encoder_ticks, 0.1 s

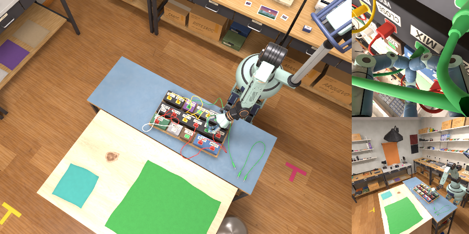R joints 0 19 129 61 -34 -146, 493 -119 82, 58 -48 -66, 31 88 -37, 2, tips 0 -10 132, 6 3 130, -8 6 132. Torso joints 255. Base. Camera 1089 -24 1626, -34 -18 -92, -51 86 2
2045,2265,3517,2740,1664,385,2,0,-10,132,6,3,130,-8,6,132,255,0,0,2048

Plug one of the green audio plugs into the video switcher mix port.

2039,2247,3527,2757,1664,371,27,0,-23,132,18,10,133,-19,11,132,255,0,0,2048
